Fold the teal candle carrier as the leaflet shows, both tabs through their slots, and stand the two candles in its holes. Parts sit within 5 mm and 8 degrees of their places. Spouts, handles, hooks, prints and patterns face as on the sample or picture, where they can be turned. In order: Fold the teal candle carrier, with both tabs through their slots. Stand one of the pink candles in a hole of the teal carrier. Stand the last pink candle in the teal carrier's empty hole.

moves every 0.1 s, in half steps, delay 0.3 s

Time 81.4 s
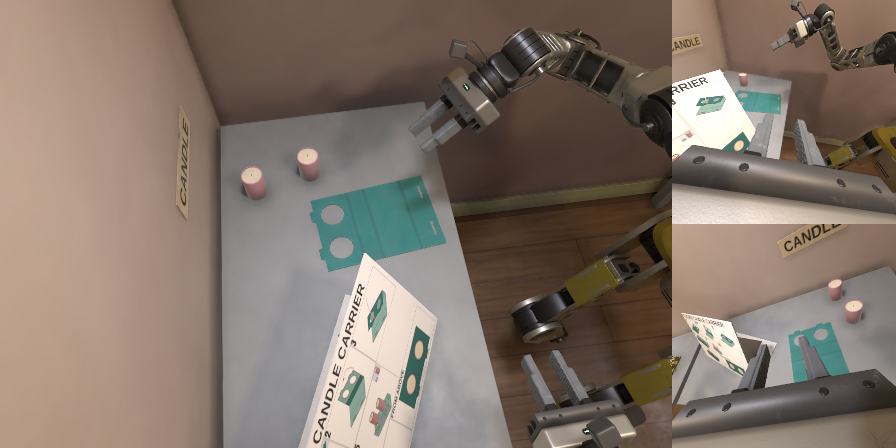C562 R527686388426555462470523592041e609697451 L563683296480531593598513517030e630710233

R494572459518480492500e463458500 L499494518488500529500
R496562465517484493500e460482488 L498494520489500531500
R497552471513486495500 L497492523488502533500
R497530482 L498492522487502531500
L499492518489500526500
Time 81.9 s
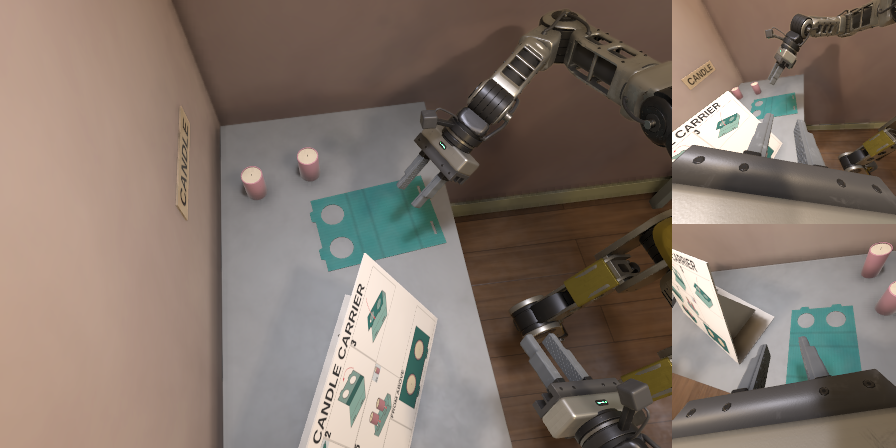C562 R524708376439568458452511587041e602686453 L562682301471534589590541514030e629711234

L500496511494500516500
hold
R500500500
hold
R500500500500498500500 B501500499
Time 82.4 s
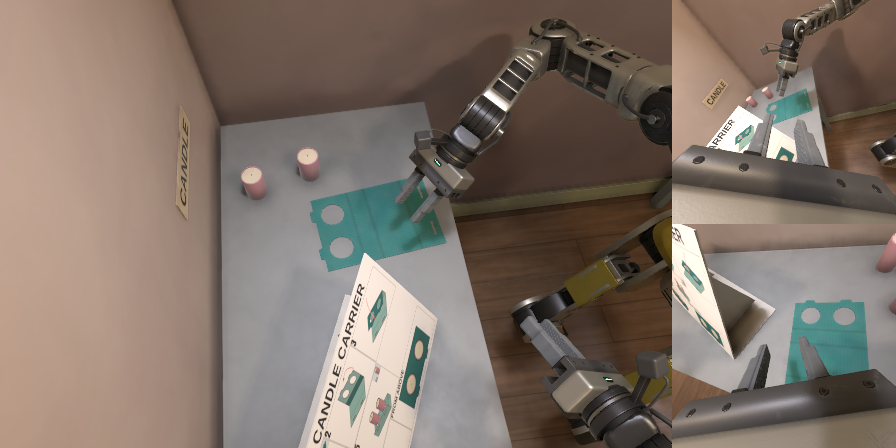C562 R524715372444572459447508585041e598689450 L562680306463534586577564508030e628711235

B507500490
B519500474
R499502503 B532499457
B541498445
R499502503499502498500 L497500504 B546497439
L499500503 B545497439
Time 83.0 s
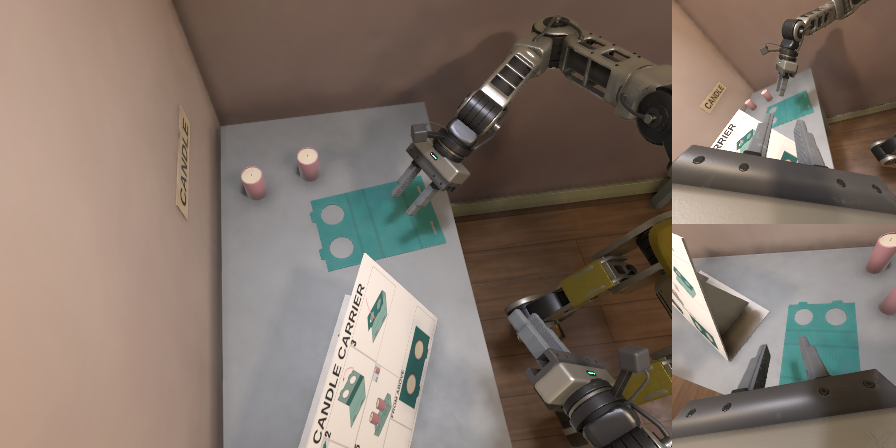C562 R521715377442571461451507587041e599689451 L556680310468534588577564503030e621711235

B540498446
B531499458
R502498499 B519499474
R500498497
R500498497 L503498497
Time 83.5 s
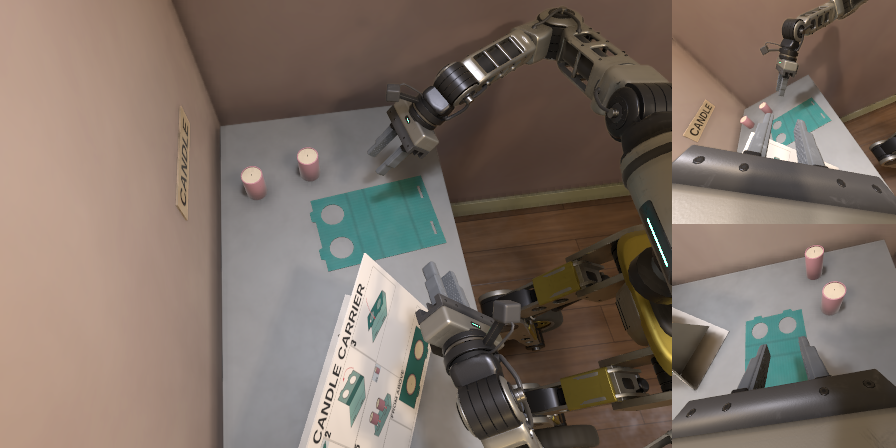C562 R510715400435572474471508595041e603688457 L530680327486534593576563488030e577711241

hold
hold
hold
hold
R487506497502500499500
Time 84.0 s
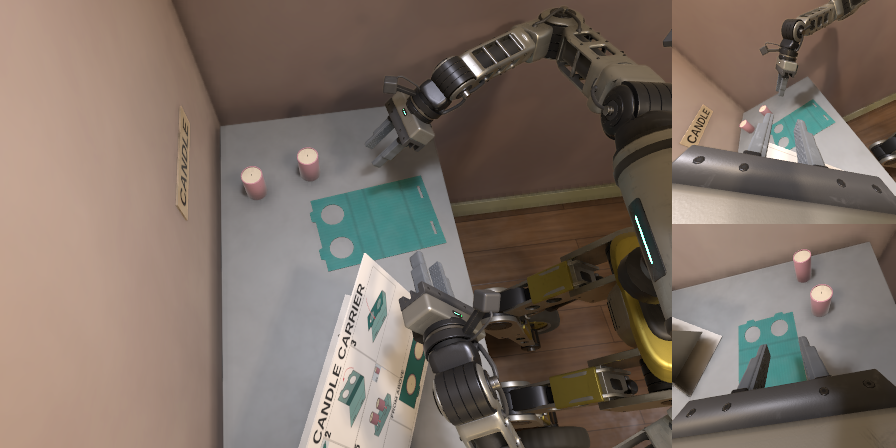C562 R509715404434572477475508596041e603689457 L526680331490534593576564484030e568711244

R472514495503500495500
R447526489505502491500
R426538483508502488500
R417552481513500487500
R419562481514500488500
R439572486509500492500
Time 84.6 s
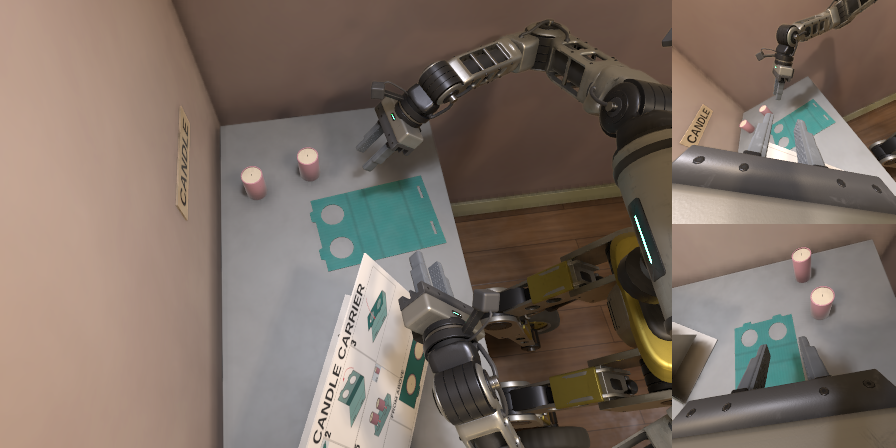C562 R502718403437575479476507597041e595696453 L526680331490534593576564484030e568711244

R462578492507502496500
R482564500504502499500
R493542501
R498520501
hold
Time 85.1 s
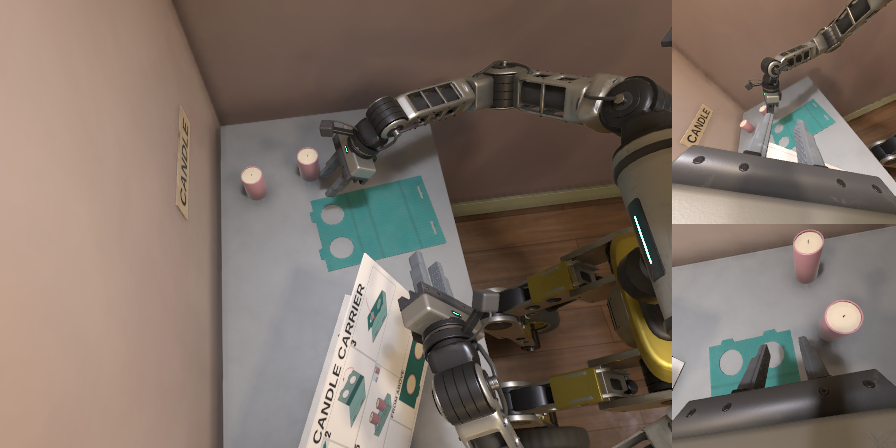C562 R484735399444582486476500597041e577706438 L526680331490534593576564484030e568711244

hold
hold
R503518500
R503536500
R503540500
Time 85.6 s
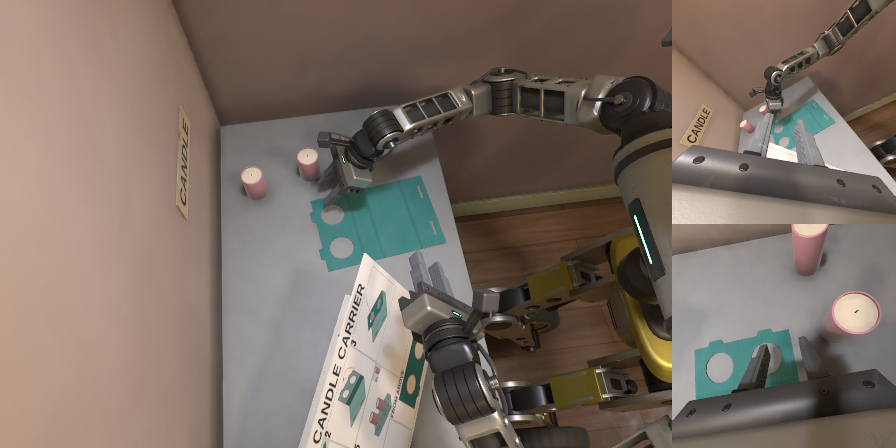C562 R483741399444582487477499597041e577708437 L526680331490534593576564484030e568711244

R501530502
R500518500
R500510500
hold
hold
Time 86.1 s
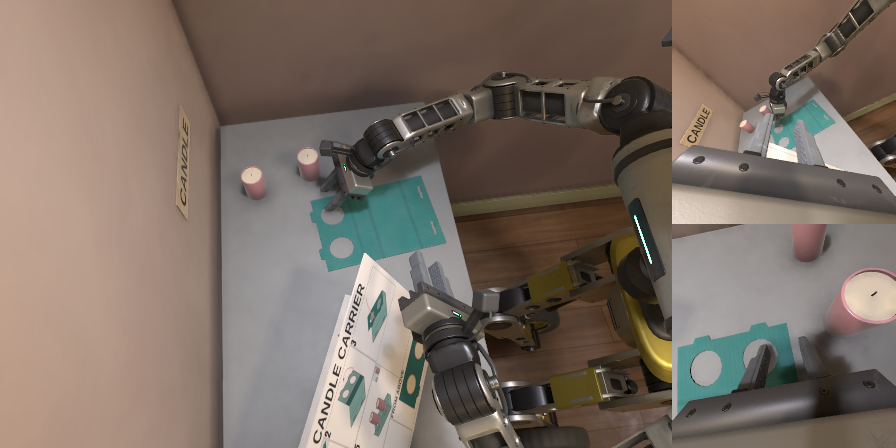C562 R483749399444582487477499597041e579710436 L526680331490534593576564484030e568711244

R500508500502500499460
hold
R498506504502500499500
hold
hold
R498500504 L501502502499502508500
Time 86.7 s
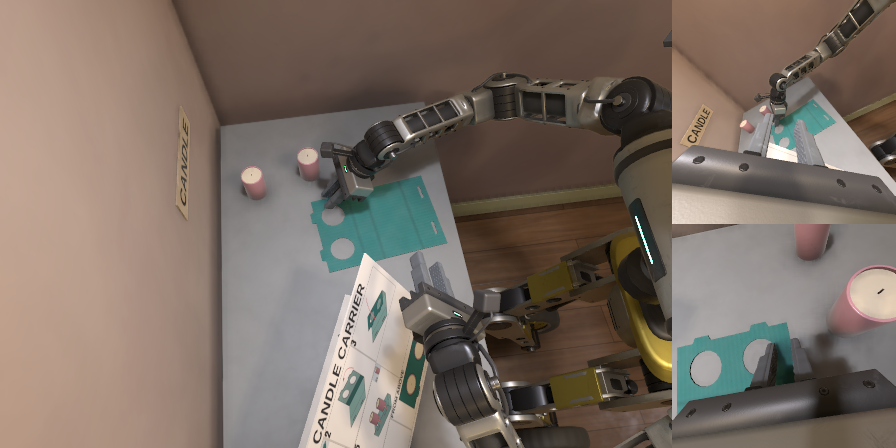C562 R483749398444582486476500597020e579710436 L526680331490534593576564485030e568711243

R499488506 L501504502500502518500
R500464503499504498500 L503506503500504528500
R504440499496506498500 L504506505501506536500
R507418499492510496500 L504506505501506538500
R512404498489516496500 L505508503499506537500
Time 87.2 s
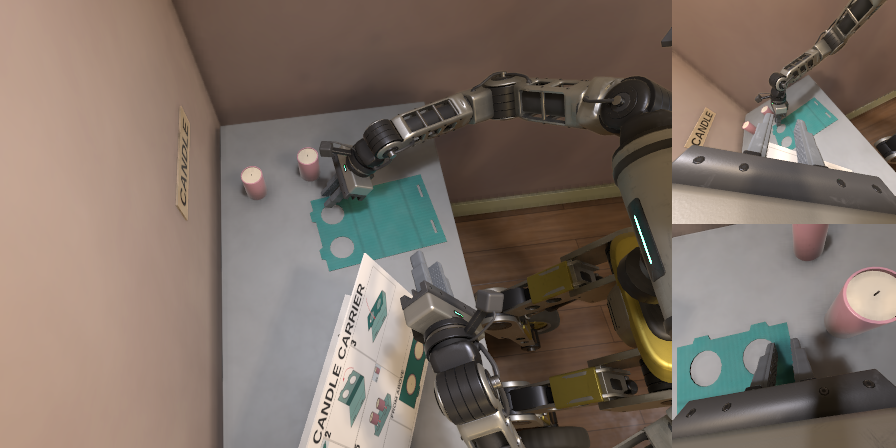C562 R483748399444582487476499597020e579710436 L526680331489534593571568484030e569712243

R516396494486522496500 L505508503499506537500
R521394491486524496500 L505506503501506538500
R524396485488526495500 L504506502501506538500
R526402484488528495500 L505506503501508536500
R521414485489526496500 L507510512501508536500
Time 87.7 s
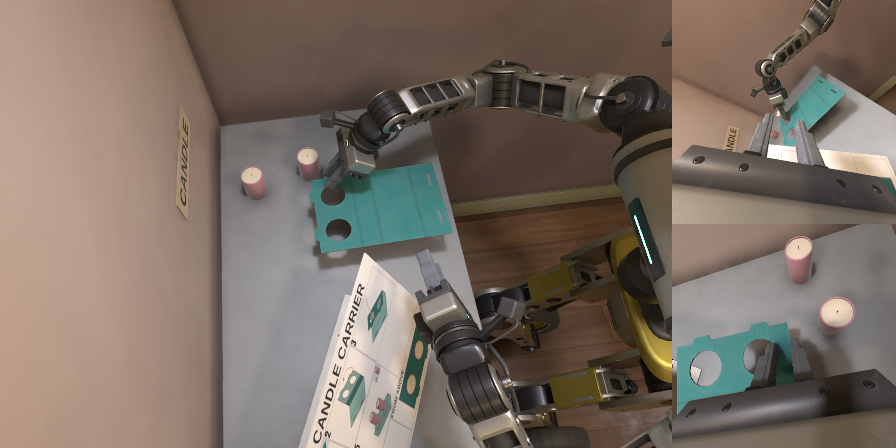C562 R486725399445582487489508599020e575704439 L527682332483529594542589480030e573715243

R517428486492522496500 L509510524501506536500
R511450488496516498500 L507510528499504524500
R506472495499508498500 L506506526501502510500
R502490499499504498500 L503504516
L502502506500500500500
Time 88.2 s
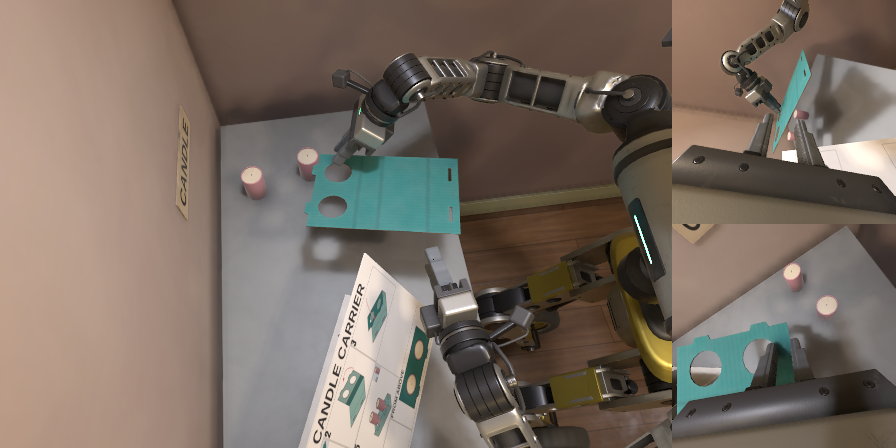C562 R492700395445583492514519597020e567697436 L529684335480521596507598480030e578720244

R500500500
hold
L500500503e499504508
L504504523
L507508543
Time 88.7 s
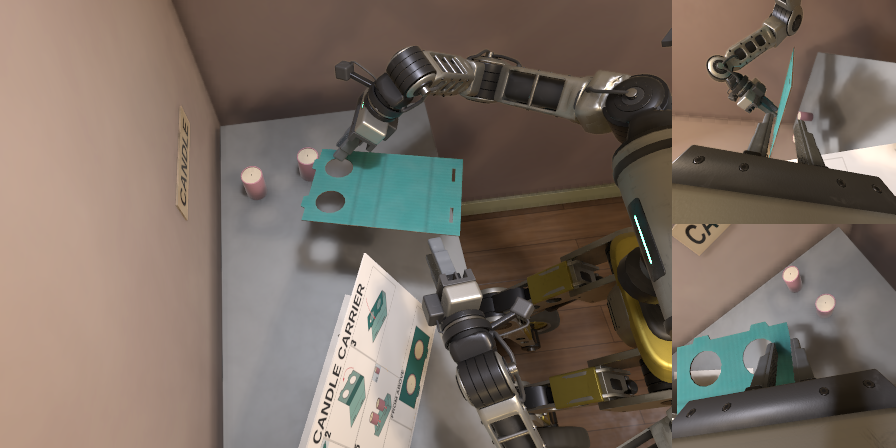C562 R493696394446584493518520596020e565695435 L530685339480520596502598480030e578721245

L508508548500500503500
L508508540
L504504523
L501502507
hold
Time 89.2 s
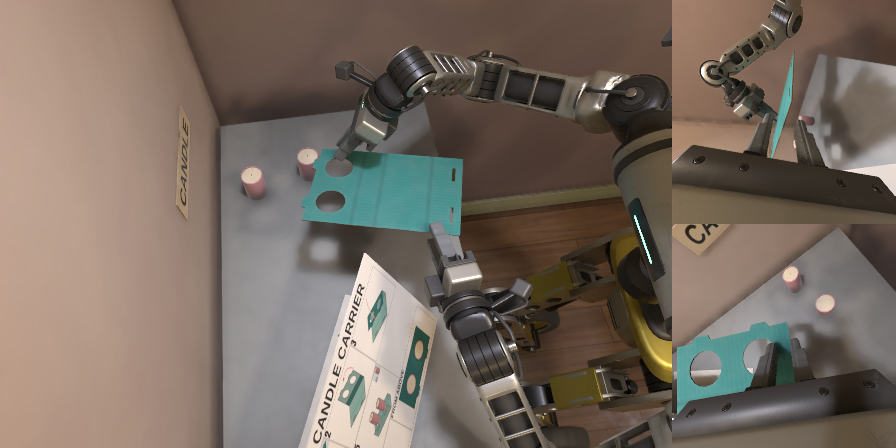C562 R493696394446584493518519596020e565695435 L531687347480520596501598480030e576722251

L502500499500500500470
hold
L500500500
hold
R500500500500500500513
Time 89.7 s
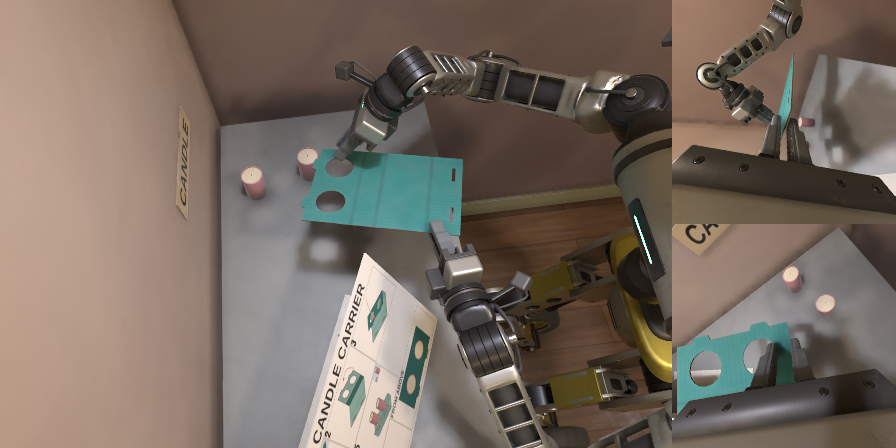C562 R493696394446584493518520596020e565695435 L532687349480520596501598480001e576723253

hold
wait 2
R500498500
R500490503494498499500
R499480506486496499500
R498474510475492498500
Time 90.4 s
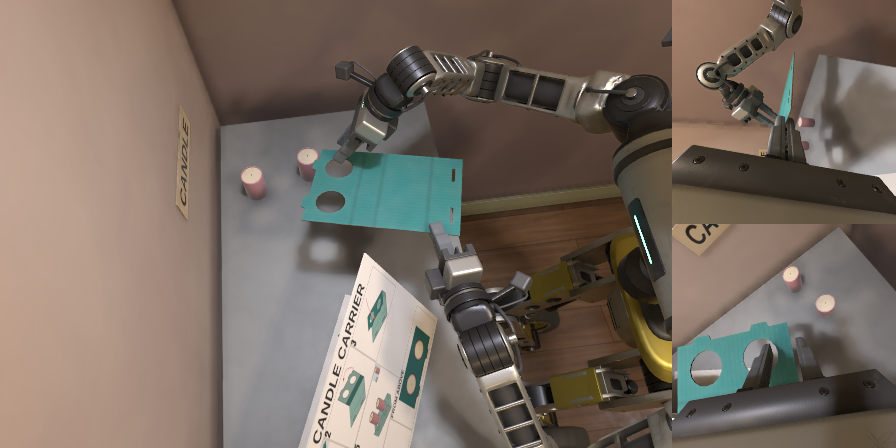C562 R493696394446584493518520596033e565695435 L532687349480520596501598479001e576723253

R497472513467490498497
R497478515463490499500
R499484514462488498500
R497490513463488497500
R497494513465490498500
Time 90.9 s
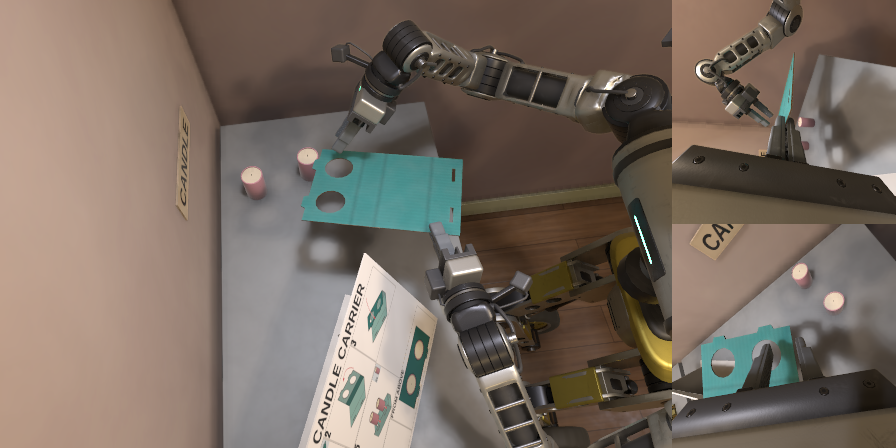C562 R492691396448582476513536592031e566695437 L532687349480520596501598479001e576723253

R497498513463490499500
R499502514462488498500
R497504513463488497500
R499504511465490498500
R499506511465490498500
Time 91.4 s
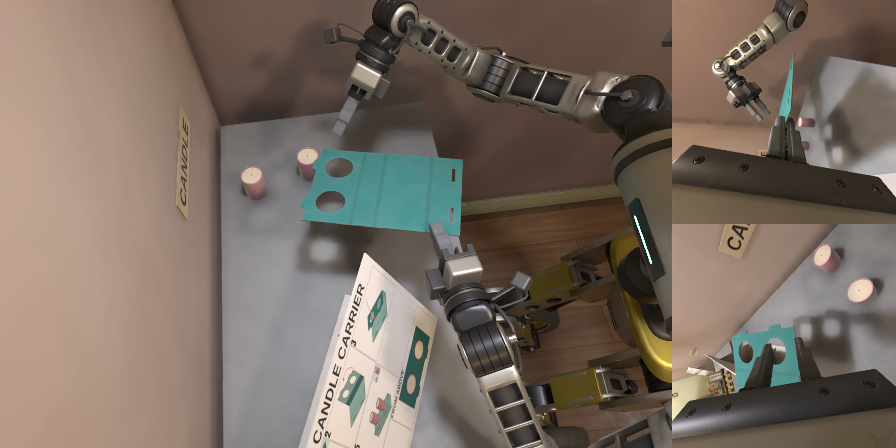C562 R492688400453568443505566575030e571699438 L532687349480520596501598479001e576723253

R498508510463490497500
R498510507463488497500
R499512506465488498500
R498514504465490498500
R500516503463490497500e488518473
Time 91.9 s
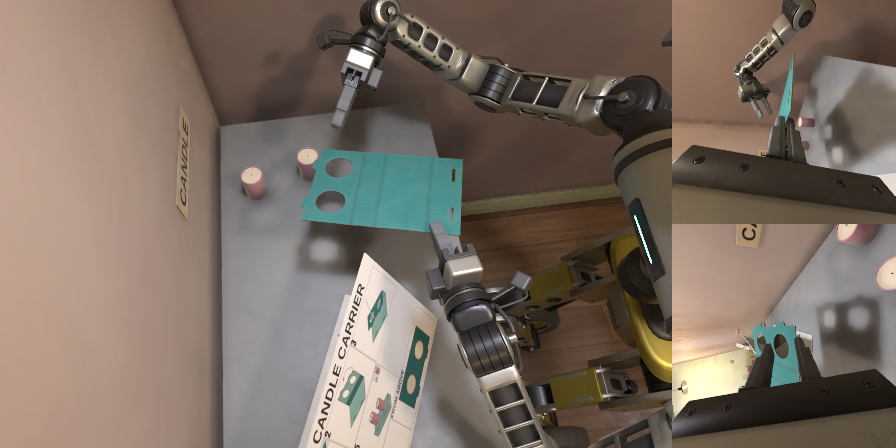C562 R491689403462544419501588547030e572704436 L532687349480520596501598479001e576723253

R500520500463488497500
R499524496465488498500
R498524491465490498500
R500522487465490498500
R499516483469492497500
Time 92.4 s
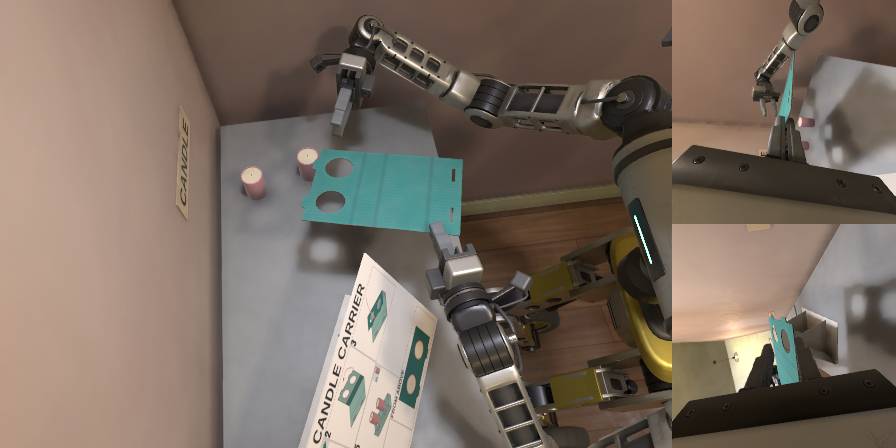C562 R491694404472513405499599514030e570709430 L532687349480520596501598479001e576723253

R496508477477492498500
R493496454484494500500
R489488436492498499500
R491490445496500498500
R494494468
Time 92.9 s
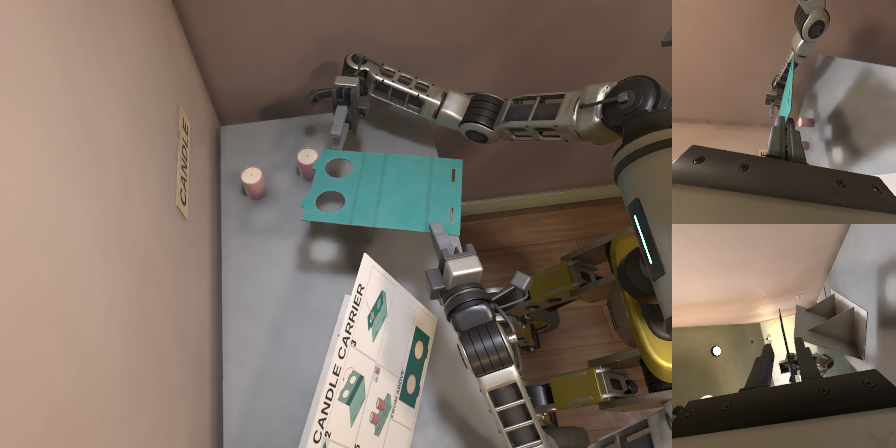C562 R491699400481484403501599484030e566711423 L532687349480520596501598479001e576723253

hold
hold
R500500500
hold
R500500500500500500470
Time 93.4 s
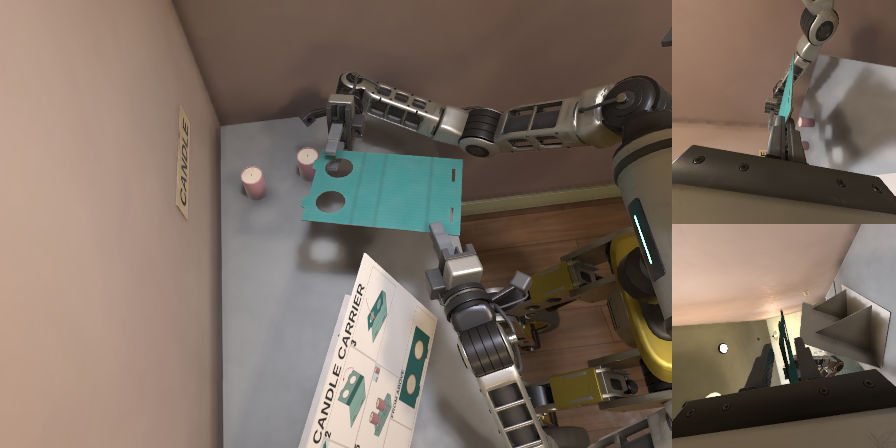C562 R489696389482480404502598479030e566715417 L532687349480520596501598479001e576723253

hold
hold
hold
R501500502500500503500 L500498500500500497500
R502494506502504512500 L498492501497500484500
R507488512505510519500 L495484504494500471500
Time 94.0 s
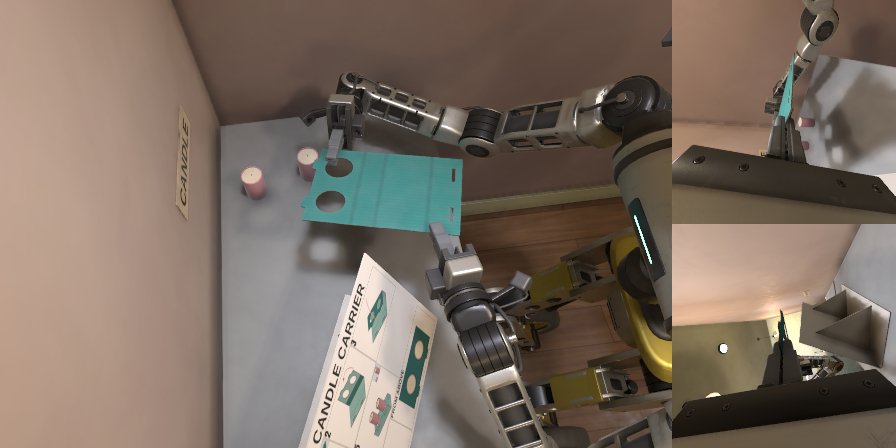C562 R489696389482480404502598479001e566715417 L532687349480520596501598479001e576723253

R512486514508512525500e513512500 L495482507493500464500
R514486514507512528500 L492482506493500464500
R516484513509512529500 L492482506492500462500
R519482510510512531500 L491484508492500462500
R522478511511510532500 L491484508493498464500e469476526
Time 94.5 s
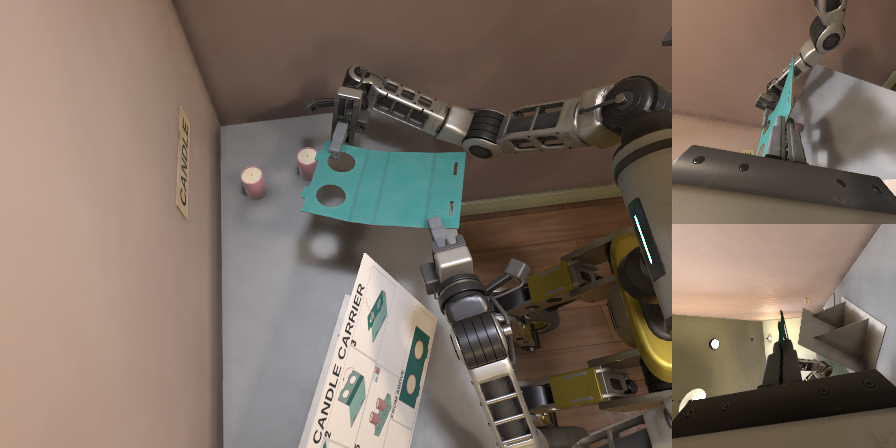C562 R490694392477481405485598484001e568717417 L531684350486528595523594476001e570719255

R525476508513510534500 L489486509493498464500
R526474507513510534500 L488486510492498465500
R527474504514508535500 L489488509492498468500
R528474503514508535500 L491492508493498470500
R528474503514508535500 L492494506493498472500
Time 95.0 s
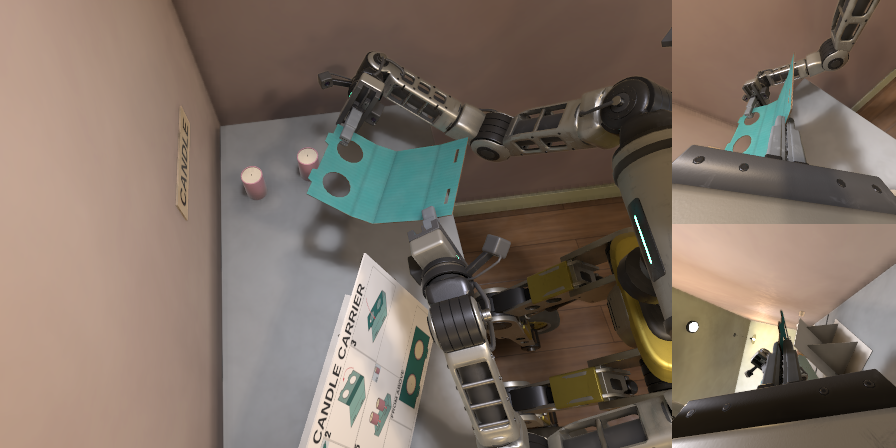C562 R496689395470483406456590498001e574721418 L529679352498537593554579470001e561712260

R527476501514506535500 L492492506491498474500
R526480500513506534500e505508493 L492494506491496474500
R524482498513506534500 L494494505490496469500
R523482499514506535500 L494494505489496468500
R523484499514506535500 L497494505489496468500
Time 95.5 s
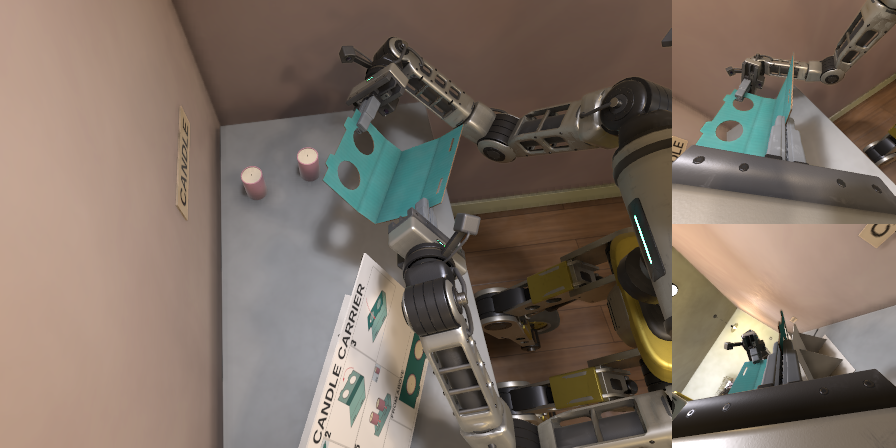C562 R503682396467485407429569513001e578723419 L527677354508543590573559465001e555705265

R523490499514506535500 L497496505490498469500
R520492499514506535500 L498496504490498472500
R520492499514506535500 L498496504490498475500
R519492497514506535500 L498496504491498476500
R519494497515506537500e503506487 L500496503492498478500
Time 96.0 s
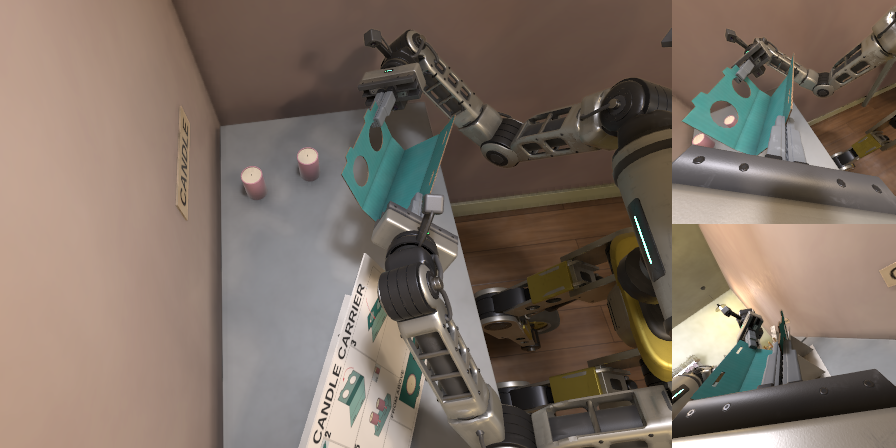C562 R509678395466486407412540526001e580725418 L525675355519547586588531464001e551699268

R520496496515506537500 L500498503492498478500
R520496496514506535500 L500498503492498478500
R520498496514506535500 L498498504491498479500
R520500496515506537500 L498496504491498479500
R520502496515506537500 L500498503491498479500
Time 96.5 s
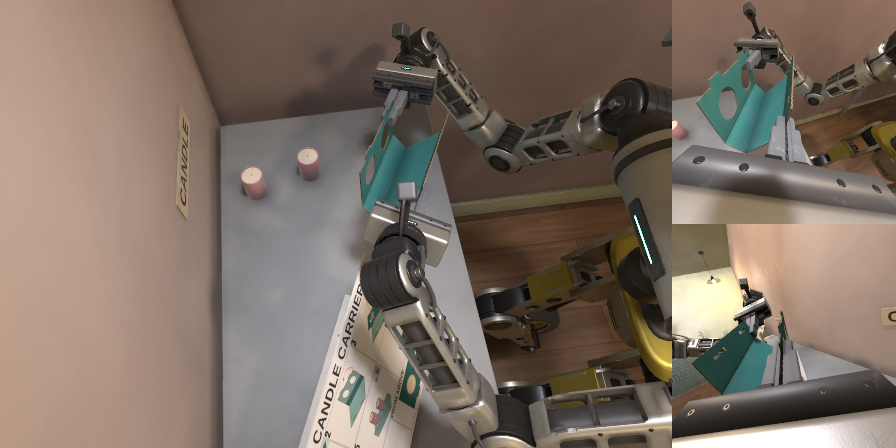C562 R515676395466486407406505534001e582727415 L525674356527548583593508465001e549694271

R519502495514506535500 L500498503491498479500e497492515
R517504496514506535500 L500498503491498479500
R517506496515506537500 L498498504492498478500
R519506495515508537500e506508482 L498498504492496478500
R517506496514508535500e505508481 L500498503491496479500
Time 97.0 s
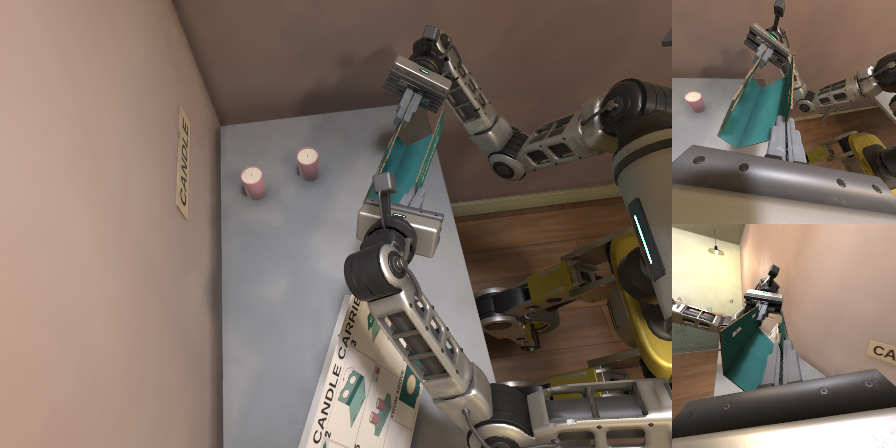C562 R520676394466485407411473537001e584730412 L524674357534549580594489467001e547691274

R515508496514506535500e507508486 L501498504491498479500
R513510497513506531500e514508498 L498500504492498481500
R509506498508504519500e514504504 L500500503495498488500
hold
hold
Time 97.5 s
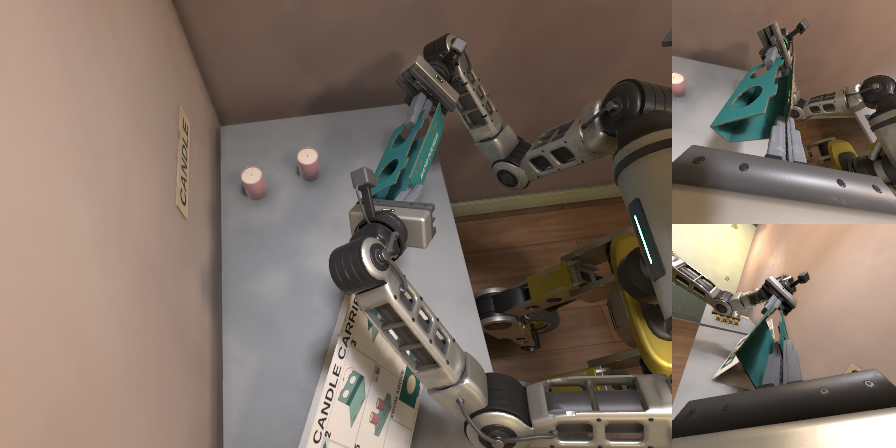C562 R525678392465485407429440536001e586732408 L524673358542547578590468471001e546688278

hold
L498502501494498487500
L497502500490496475500
L496502501486496467500
L496502501486496465500
L498502501486494467500
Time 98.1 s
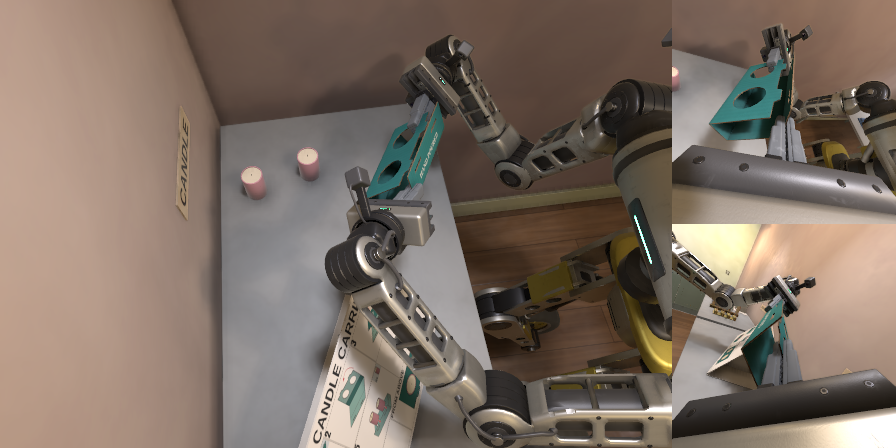C562 R526678392465486407434433535001e588733408 L524673359545546577587460473001e546687279

L498502501489494471500
L498502501491496476500
R500498500 L498502501492498481500
L500502500493498485500
L500502500495498491500
